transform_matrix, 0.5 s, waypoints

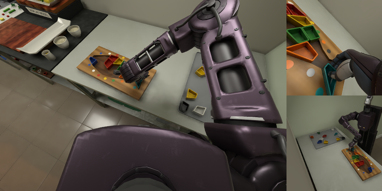R 422 60 34, -2 0 -100, 95 -32 -2, 13, tips 12 27 105, 20 53 105, 5 52 105, -9 35 49, -19 34 45. Base. Camera 111 6 503, 41 4 -91, 11 -99 0
matrix: 0.319 0.948 -0.018 0.422 0.948 -0.319 -0.001 0.060 -0.007 -0.016 -1.000 0.034; gripper: 0.013; thumb: 0.012 0.027 0.105; index: 0.020 0.053 0.105; middle: 0.005 0.052 0.105; ring: -0.009 0.035 0.049; little: -0.019 0.034 0.045
base: 0.000 0.000 0.000

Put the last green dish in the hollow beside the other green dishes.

matrix: 0.343 0.939 -0.028 0.424 0.939 -0.343 0.008 0.054 -0.002 -0.029 -1.000 0.058; gripper: 0.015; thumb: 0.012 0.025 0.105; middle: 0.006 0.053 0.105; ring: -0.009 0.035 0.053; little: -0.018 0.033 0.048
